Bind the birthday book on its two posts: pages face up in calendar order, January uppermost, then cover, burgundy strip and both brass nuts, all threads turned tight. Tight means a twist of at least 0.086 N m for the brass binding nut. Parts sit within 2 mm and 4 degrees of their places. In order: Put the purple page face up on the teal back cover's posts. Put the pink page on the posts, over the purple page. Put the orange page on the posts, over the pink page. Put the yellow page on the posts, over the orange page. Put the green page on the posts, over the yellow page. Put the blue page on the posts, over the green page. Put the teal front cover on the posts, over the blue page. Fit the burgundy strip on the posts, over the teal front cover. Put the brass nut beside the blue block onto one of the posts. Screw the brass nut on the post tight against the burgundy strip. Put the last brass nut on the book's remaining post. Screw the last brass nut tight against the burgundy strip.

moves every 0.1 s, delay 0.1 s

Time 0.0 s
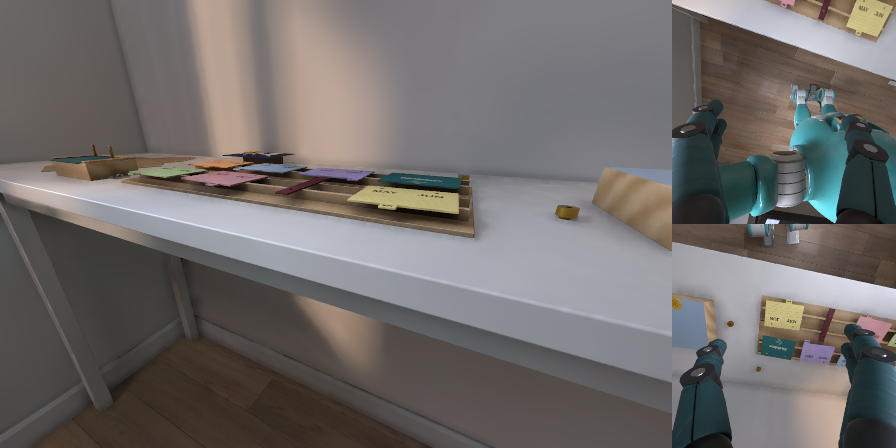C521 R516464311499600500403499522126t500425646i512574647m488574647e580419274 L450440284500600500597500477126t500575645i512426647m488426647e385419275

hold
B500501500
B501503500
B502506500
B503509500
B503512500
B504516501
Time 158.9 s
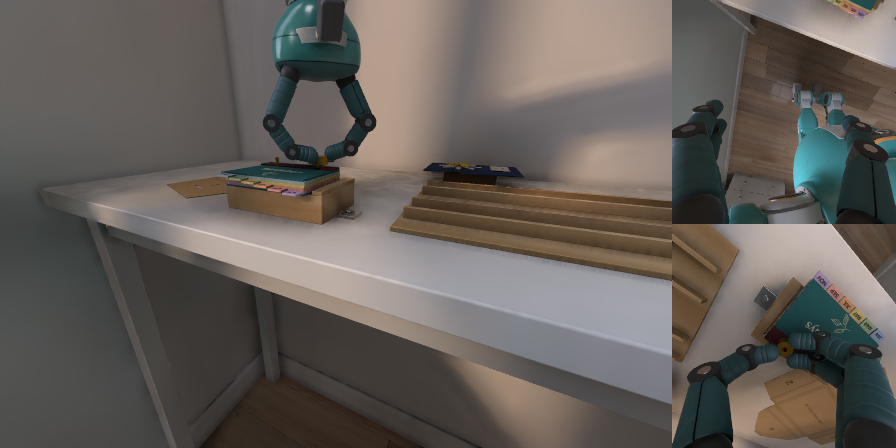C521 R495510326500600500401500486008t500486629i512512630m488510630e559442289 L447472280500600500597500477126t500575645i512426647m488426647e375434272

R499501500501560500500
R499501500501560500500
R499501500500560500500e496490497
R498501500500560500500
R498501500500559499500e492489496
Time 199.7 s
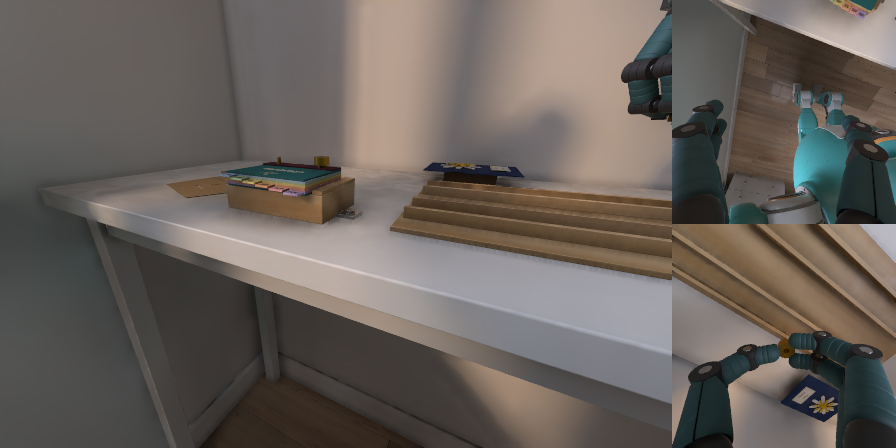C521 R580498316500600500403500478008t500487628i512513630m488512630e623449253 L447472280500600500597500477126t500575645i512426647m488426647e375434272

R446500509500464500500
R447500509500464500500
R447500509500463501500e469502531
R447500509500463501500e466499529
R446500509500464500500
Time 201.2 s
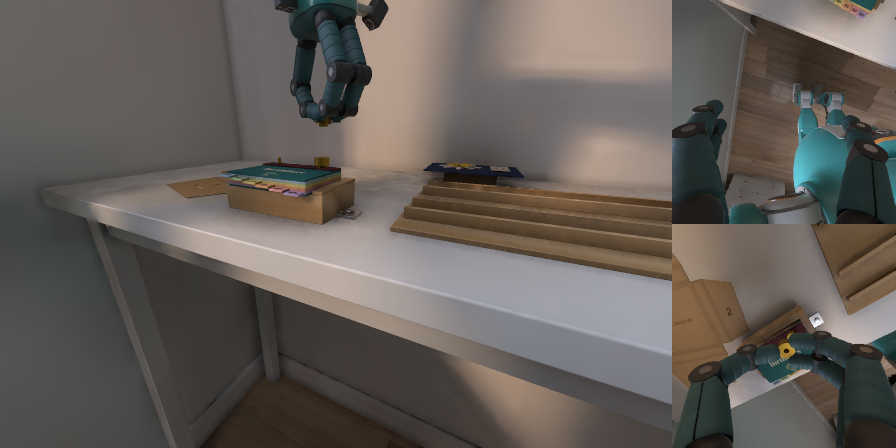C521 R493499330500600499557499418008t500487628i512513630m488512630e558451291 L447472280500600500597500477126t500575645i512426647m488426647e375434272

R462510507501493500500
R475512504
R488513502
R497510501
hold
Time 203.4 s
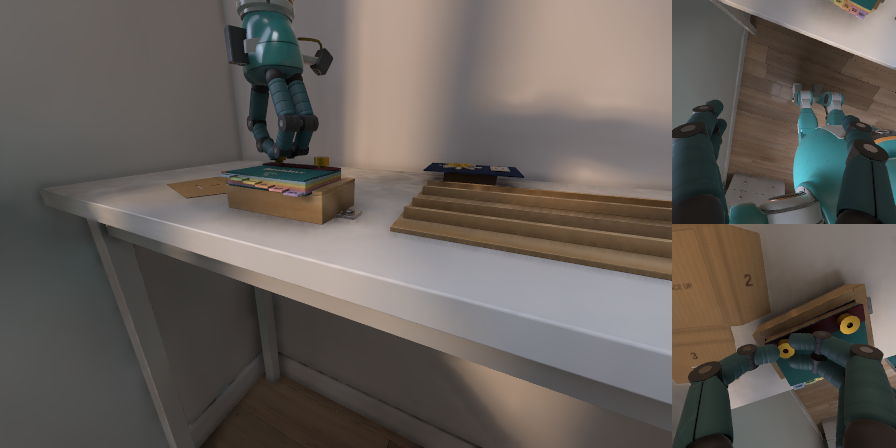C521 R481510334500600500564500423008t500487628i512512629m488512629e542458291 L447472280500600500597500477126t500575645i512426647m488426647e375434272

R500501500500524500500t500508496i500491494e500496500
R500501501500548500500
R501501500500558500500
R501501500501559500500
R501501500501559500500e502497500
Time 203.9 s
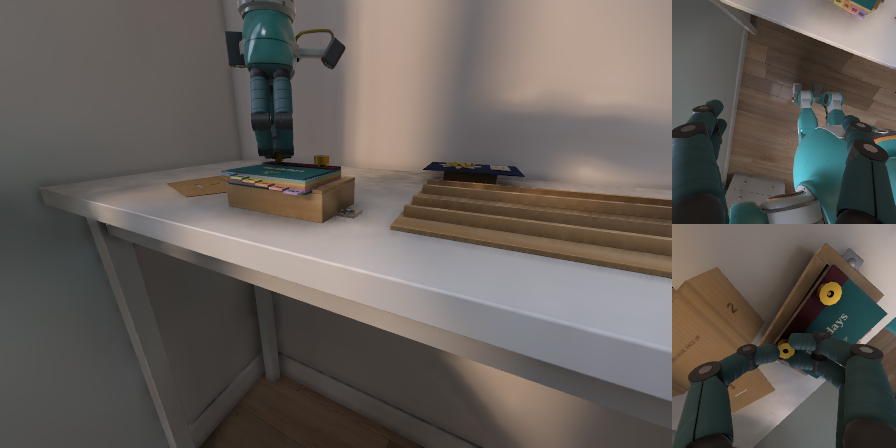C521 R481510334500600500503500400008t500487628i512512629m488512629e542457291 L447471280500600500597500477126t500575645i512426647m488426647e375434272

R500501500500559500500
R500501500500559500500
R500501499500559500500e500498500
R500501499500559500500
R500501499500559500500
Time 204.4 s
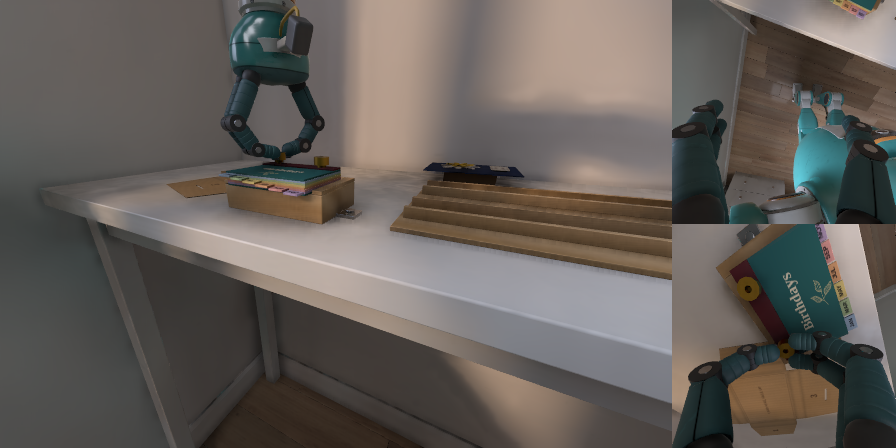C521 R482510334500600500413500451008t500487628i512512629m488512629e543456291 L447472280500600500597500477126t500575645i512426647m488426647e375434272

R500501499500559500500
R500501499500559500500e500497500
R499501499500558500500
R499501500500559500500
R499501500500559500500e500498499
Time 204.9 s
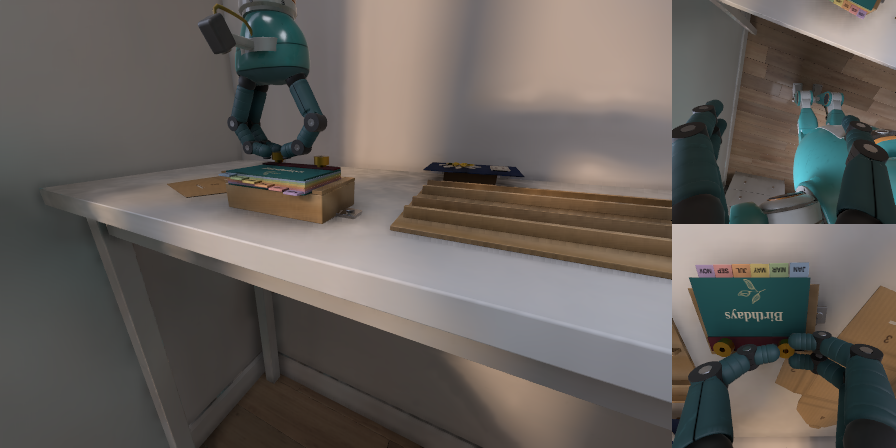C521 R482510333500600500415500553008t500487628i512512629m488512629e543455291 L447471280500600500597500477126t500575645i512426647m488426647e375434272

R499501500501559500500
R499501500501559500500
R499501500500559500500e499497499
R499501500500558500500
R499501501500559500500
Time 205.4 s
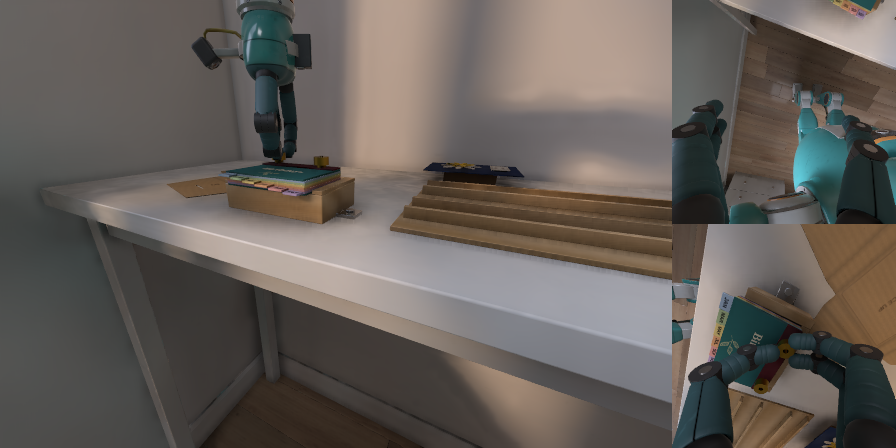C521 R481510333500600500507500600008t500487628i512512629m488512629e543454291 L447472280500600500597500477126t500575645i512426647m488426647e375434272

R500501501500559501500
R500501501501559501500e501496500
R500501501500559500500
R500501501500559500500
R500501501500559500500e500497499
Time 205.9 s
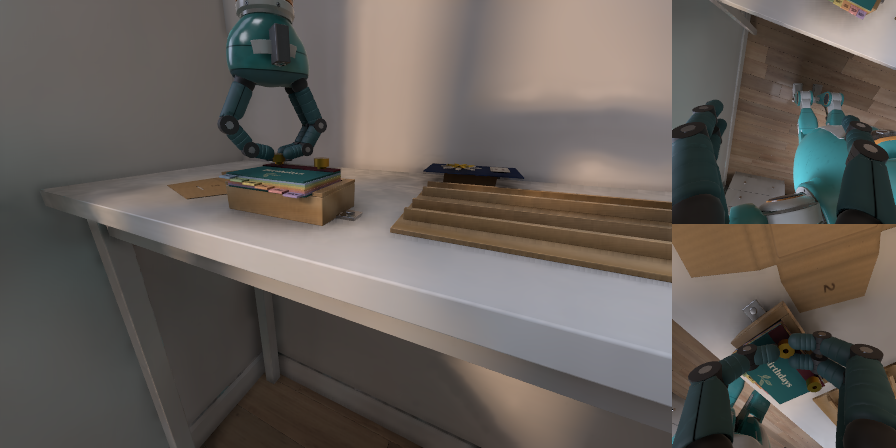C521 R481510333500600500591500541008t500487628i512512629m488512629e542453290 L447472280500600500597500477126t500575645i512426647m488426647e375434272

R500501501500555500500
R501500501500535500500
R501500500500513500500
hold
hold
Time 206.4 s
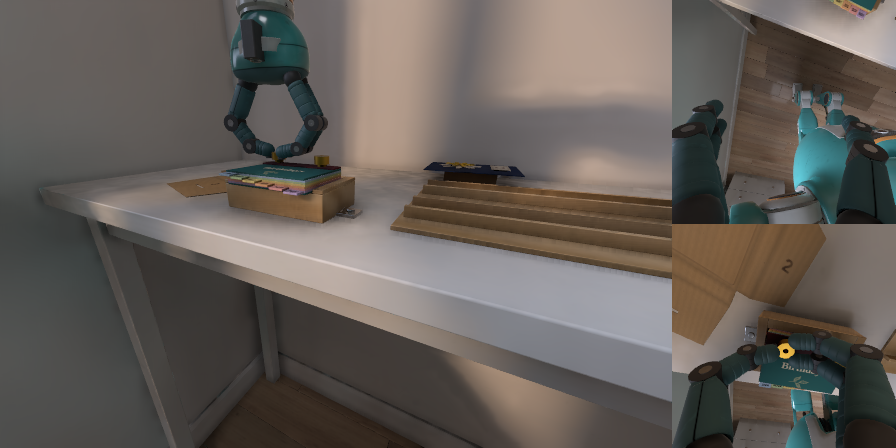C521 R481510334500600500598500478008t500487628i512512629m488512629e542451290 L447471280501600500597500477126t500575645i512426647m488426647e375434272

Rt500506497i500493496m500495498
Rt500502499i500498499m500498499
Rt500499500i500501500m500501500
Rt500498500i500502500m500502500
Rt500496500i500504500m500504500
Rt500497500
Ri500502500
Rt500499500m500502500
R500500500500499500500t500499501i500501501m500502501
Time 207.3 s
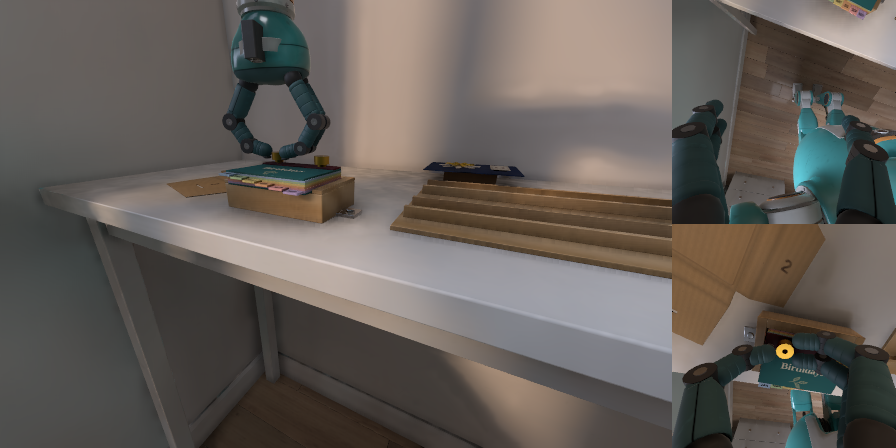C521 R481510334500600500598500478016t500483628i512516629m488516630e542451290 L447471280500600500597500477126t500575645i512426647m488426647e375434272

R500500500500494500500
R500500500500485500500t500499501
R500499500500467500500
R499498499500451500500e500501500
R499499499500444500500
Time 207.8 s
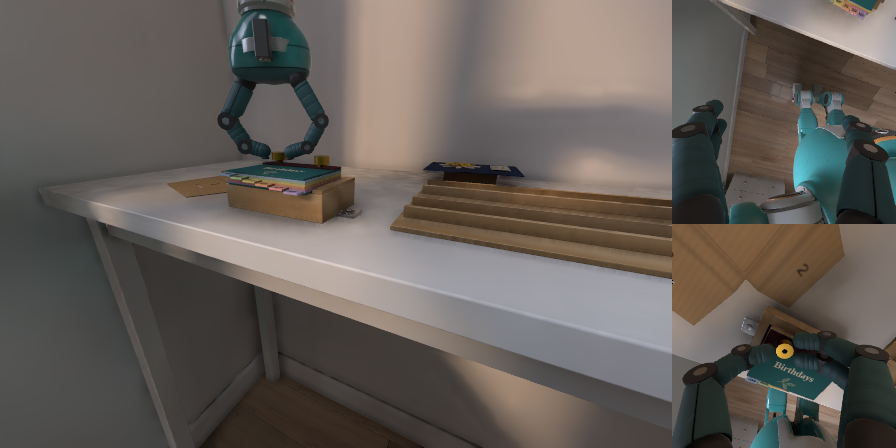C521 R481509334500600500599500513018t500482629i512517630m488517630e542452290 L447471280500600500597500477126t500575645i512426647m488426647e375434272

R500499500500442500500e500500500
R500500500500442500500
R500500500500441500500
R500501499500442500500
R501500500500442500500e501501501
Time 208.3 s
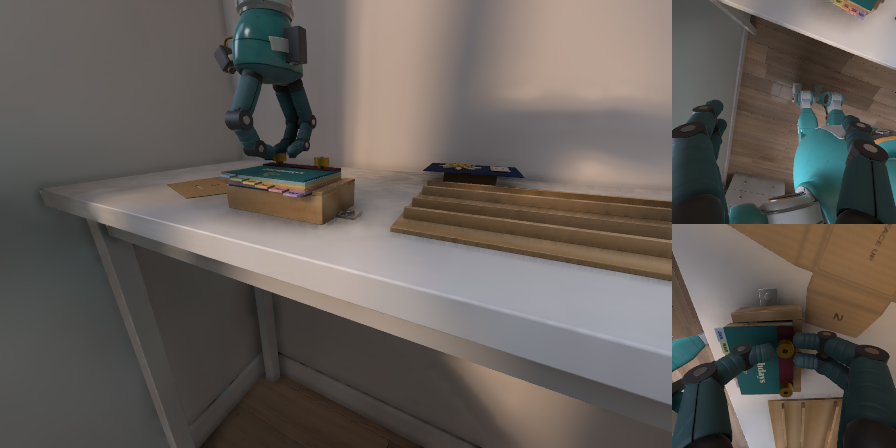C521 R481510333500600500536500593018t500482629i512517630m488517630e542453290 L447472280500600500597500477126t500575645i512426647m488426647e375434272

R501500500500442500500
R501500500500442500500
R500500500500442499500e498499500
R500500500500442499500
R500499500499442500500
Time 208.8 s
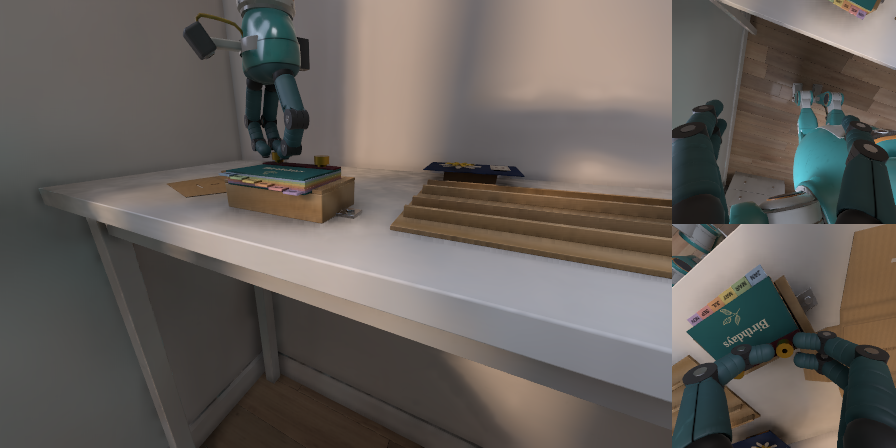C521 R481509333500600501436500577018t500482629i512517630m488517630e543454291 L447471280500600500597500477126t500575645i512426647m488426647e375434272

R501500500499442500500
R500500501500442500500e500501500
R500500501500441500500
R500500501500442500500
R500501500500442499500e499501500
